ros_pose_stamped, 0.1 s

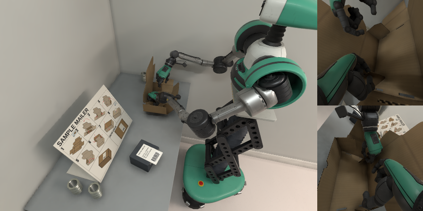R 487 -178 117, 11 2 -99, 40 91 7, 36, tips 15 11 112, 15 82 113, 6 44 74, -10 40 66, -22 39 60. L 528 -47 47, 33 -2 -94, -52 83 -21, 0, tips 16 -37 104, 19 -51 108, 7 -45 62, -10 -43 56, -22 -41 51. Base. Camera 317 809 878, 14 -71 -69, -98 -21 2
right_pose: {position: {x: 0.4871, y: -0.1784, z: 0.1166}, orientation: {x: 0.205, y: 0.977, z: 0.024, w: 0.053}}
right_gripper: {position: 0.0363}
right_thumb: {thumb_x: 0.0154, thumb_y: 0.0115, thumb_z: 0.1118}
right_index: {index_x: 0.0150, index_y: 0.0818, index_z: 0.1129}
right_middle: {middle_x: 0.0062, middle_y: 0.0438, middle_z: 0.0741}
right_ring: {ring_x: -0.0100, ring_y: 0.0403, ring_z: 0.0657}
right_little: {little_x: -0.0216, little_y: 0.0389, little_z: 0.0595}
left_pose: {position: {x: 0.5279, y: -0.0466, z: 0.0472}, orientation: {x: -0.286, y: 0.943, z: -0.061, w: 0.158}}
left_gripper: {position: 0.0000}
left_thumb: {thumb_x: 0.0165, thumb_y: -0.0371, thumb_z: 0.1039}
left_index: {index_x: 0.0192, index_y: -0.0513, index_z: 0.1077}
left_middle: {middle_x: 0.0066, middle_y: -0.0448, middle_z: 0.0624}
left_ring: {ring_x: -0.0100, ring_y: -0.0434, ring_z: 0.0557}
left_little: {little_x: -0.0219, little_y: -0.0414, little_z: 0.0509}
base: {forward: 0.0000, left: 0.0000, turn_left: 0.000}

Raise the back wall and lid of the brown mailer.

right_pose: {position: {x: 0.4889, y: -0.1785, z: 0.1152}, orientation: {x: 0.205, y: 0.977, z: 0.024, w: 0.052}}
right_gripper: {position: 0.0369}
right_thumb: {thumb_x: 0.0154, thumb_y: 0.0114, thumb_z: 0.1118}
right_index: {index_x: 0.0149, index_y: 0.0826, index_z: 0.1129}
right_middle: {middle_x: 0.0062, middle_y: 0.0438, middle_z: 0.0742}
right_ring: {ring_x: -0.0100, ring_y: 0.0403, ring_z: 0.0659}
right_little: {little_x: -0.0213, little_y: 0.0389, little_z: 0.0596}
left_pose: {position: {x: 0.5291, y: -0.0410, z: 0.0358}, orientation: {x: -0.286, y: 0.944, z: -0.055, w: 0.155}}
left_thumb: {thumb_x: 0.0196, thumb_y: -0.0541, thumb_z: 0.0951}
left_index: {index_x: 0.0234, index_y: -0.0345, index_z: 0.0956}
left_middle: {middle_x: 0.0066, middle_y: -0.0446, middle_z: 0.0625}
left_ring: {ring_x: -0.0103, ring_y: -0.0428, ring_z: 0.0560}
left_little: {little_x: -0.0216, little_y: -0.0414, little_z: 0.0508}
